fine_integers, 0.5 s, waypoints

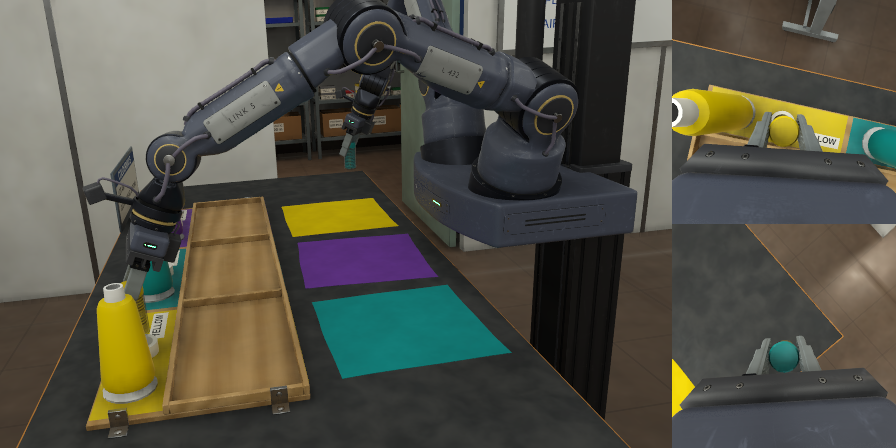R 218 -642 92, 34 -25 -91, -59 -81 0, 35. L 731 297 96, 41 6 -91, 13 -99 -1, 35. Base. Camera 559 1155 470, -15 -94 -32, -98 18 -5
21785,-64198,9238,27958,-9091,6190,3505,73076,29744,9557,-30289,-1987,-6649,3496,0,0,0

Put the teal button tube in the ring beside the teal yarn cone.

33781,-49322,10894,29130,-6097,6472,2915,73095,29753,9537,-30297,-1986,-6643,2981,-5,15,2
